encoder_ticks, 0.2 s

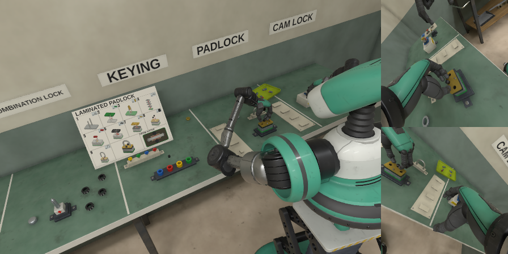R joints 94 72 -71 129 71 -77 47, 463 -202 1021, 0 -1 -100, 98 19 0, 82, tips 15 -2 124, 24 95 125, 7 95 125, -10 40 66, -22 39 59. L joints 60 26 -41 92 76 -82 -32, 528 31 933, 1 -5 -100, -20 98 -5, 19, tips 15 -30 124, 23 -64 125, 6 -64 125, -10 -41 62, -21 -40 56. Torso joints 227. Camera -357 510 1701, 78 -9 -62, -22 -97 -13
3113,2868,1240,3519,2858,1174,2585,82,15,-2,124,24,95,125,7,95,125,-10,40,66,-22,39,59,2735,2345,1583,3096,2909,1110,1680,19,15,-30,124,23,-64,125,6,-64,125,-10,-41,62,-21,-40,56,227

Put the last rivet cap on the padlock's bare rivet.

3113,2869,1240,3519,2858,1174,2584,82,15,-2,124,24,95,125,7,96,125,-10,40,66,-21,40,59,2735,2345,1583,3095,2909,1110,1680,18,15,-30,124,23,-63,125,6,-63,125,-10,-41,65,-22,-40,59,227
